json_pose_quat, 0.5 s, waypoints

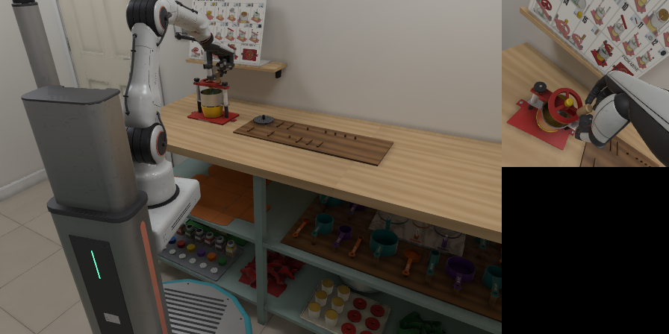R 761 23 1051, 1 -4 -100, 96 -27 2, 16, tips 24 40 154, 24 93 157, 9 62 105, -14 56 92, -30 56 83. Base. Camera -795 -582 1495, 84 25 -48, 27 -96 -3
{"arm": {"position": [0.761, 0.023, 1.051], "rotation": [0.021, 0.795, 0.606, -0.009], "gripper": 0.016, "thumb": [0.024, 0.040, 0.154], "index": [0.024, 0.093, 0.157], "middle": [0.009, 0.062, 0.105], "ring": [-0.014, 0.056, 0.092], "little": [-0.030, 0.056, 0.083]}, "base": [0.000, 0.000, 0.000]}

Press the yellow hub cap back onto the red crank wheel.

{"arm": {"position": [0.761, 0.023, 1.085], "rotation": [0.021, 0.795, 0.607, -0.011], "ring": [-0.014, 0.057, 0.093], "little": [-0.030, 0.055, 0.085]}}
